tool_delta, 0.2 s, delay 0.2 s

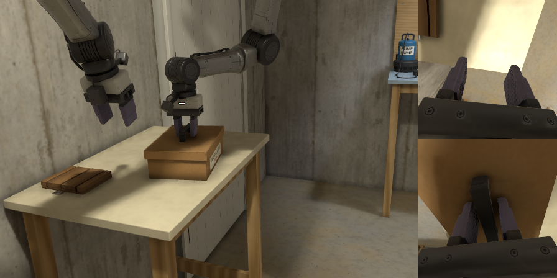R -81 324 1146, 0 100 0, -98 0 22, 32. L -213 212 894, 13 95 28, 91 0 -41, 55. Base. Camera 426, -2 29 96, 100 5 0

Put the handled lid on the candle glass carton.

R489498447 L500500500 B500500500
